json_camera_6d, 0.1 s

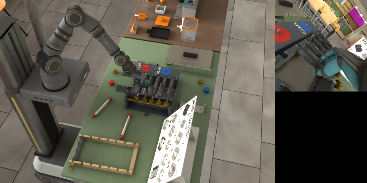R 22 -39 1805, 4 66 75, 96 20 -22, 17, tips 12 24 104, 18 52 105, 4 53 106. Base. Camera 1458, -3 -64 -77
{"arm": {"position": [0.022, -0.039, 1.805], "rotation": [0.291, -0.729, 0.619, 0.956, 0.196, -0.217], "gripper": 0.017, "thumb": [0.012, 0.024, 0.104], "index": [0.018, 0.052, 0.105], "middle": [0.004, 0.053, 0.106]}, "base": [0.000, 0.000, 0.000]}

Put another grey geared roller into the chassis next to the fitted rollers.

{"arm": {"position": [0.022, -0.039, 1.805], "rotation": [0.291, -0.729, 0.619, 0.956, 0.198, -0.217], "gripper": 0.017, "thumb": [0.012, 0.023, 0.104], "index": [0.017, 0.053, 0.105], "middle": [0.004, 0.054, 0.106]}, "base": [0.000, 0.000, 0.000]}
